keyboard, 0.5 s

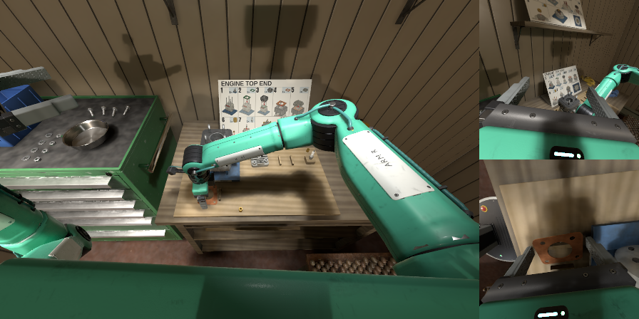R -134 605 331, -3 100 3, -10 -4 99, 100. L -334 160 299, 64 7 76, 76 10 -65, 110. Base. Head 2 50. Camera 641, 0 77 64, 100 0 0

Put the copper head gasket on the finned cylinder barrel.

R> a1 r5 s2 x16
